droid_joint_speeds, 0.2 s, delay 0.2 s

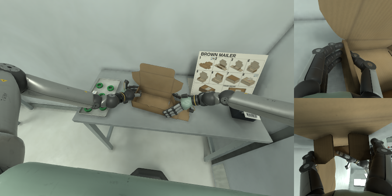R joints 76 51 -106 96 -17 23 -32, 558 -79 43, 14 83 -53, -99 16 0, 126, tips 0 -83 140, 23 77 145, 0 79 144, -23 80 145. L joints 89 45 -138 107 23 -30 -173, 642 135 45, 78 -44 -45, -43 -89 12, 8, tips 0 17 144, 23 -9 145, 0 -8 147, -23 -8 146. Torso joints 700. Base. Camera 130 9 620, 62 7 -78, 12 -99 0

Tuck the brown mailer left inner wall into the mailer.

[0.01, 0.00, 0.00, 0.01, -0.01, 0.00, 0.01, 0.00, 0.000, 0.007, 0.001, 0.000, 0.000, 0.000, 0.000, 0.000, 0.000, 0.000, 0.013, -0.009, 0.05, -0.10, -0.14, -0.04, 0.12, -0.07, 0.04, 1.00, 0.000, 0.000, 0.000, 0.000, 0.000, 0.000, 0.000, 0.000, 0.000, 0.000, 0.000, 0.000, -0.005, 0.000, 0.000, 0.00]
